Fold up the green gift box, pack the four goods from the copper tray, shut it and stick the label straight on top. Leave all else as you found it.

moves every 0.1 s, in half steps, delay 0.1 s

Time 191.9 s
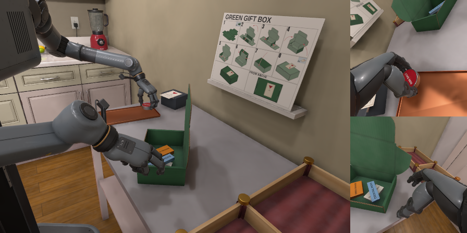C527 R481600367508591540598500480084t517496624i528597624m506597625r487540567e408532278 L468616508500600500413500550051t516489624i526422625m506421624r487459558e363546512

L535470412500494500500
L537472412498494500500
L537470414498496500500
L535470412500496500500
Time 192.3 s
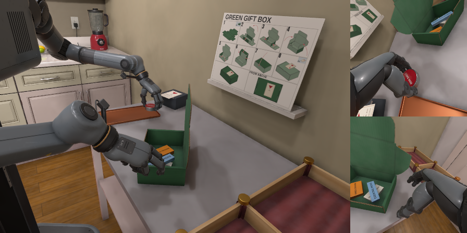C527 R481600367508591540598500480084t517496624i528597624m506597625r487540567e408532278 L476608486500600500411500546051t516489624i526421625m506421624r487458556e368551510

L533474411500494500500
L533478411500494498500
L531484409498496498500
L529490409498496500500
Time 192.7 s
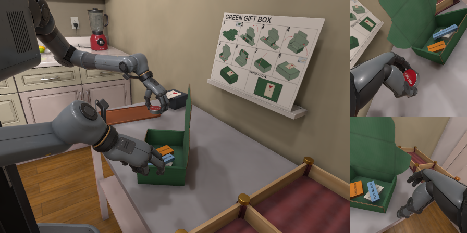C527 R481600367508591540598500480084t517496624i528597624m506597625r487540567e408532278 L483603469500600500410500543051t516489624i526421625m506421624r487458556e375556506

L528496407500496500500
L524500404500496500500t502491500m500504499r500499500
L522502404500494500500
L522504406500494498500
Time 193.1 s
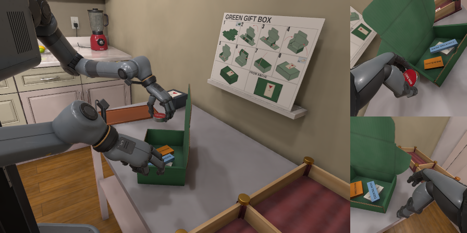C527 R481600367508591540598500480084t517496624i528597624m506597625r487540567e408532278 L489603448500600500408500540051t517489624i526421625m506421624r486458556e385563498

L524506404500496498500
L521504410500496500500
L513502445
hold
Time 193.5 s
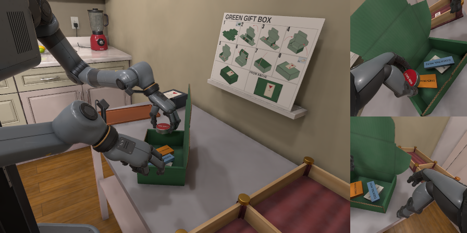C527 R481600367508591540598500480084t517496624i528597624m506597625r487540567e408532278 L493604428500600500407500536051t517489624i526421625m506421624r486457556e395569486

hold
L498498504
hold
hold
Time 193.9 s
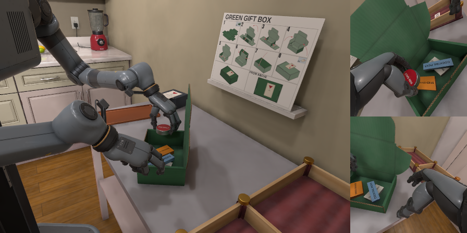C527 R481600367508591540598500480084t517496624i528597624m506597625r487540567e408532278 L493604428500600500407500536051t517489624i526421625m506421624r486457556e396570484

L502532486t500491499
L501562474
L498574480
L499570494
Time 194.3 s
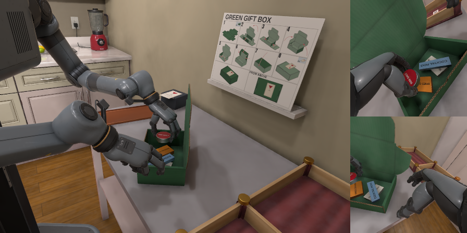C527 R481600367508591540598500480084t517496624i528597624m506597625r487540567e408532278 L494612424500600500407500536051t517488624i526421625m506421624r486457556e396571482

L498556500
L500538502t500494500i500504500m500503500
L500520500t500498500i500501500m500501500
Lt500501500i500499500m500499500
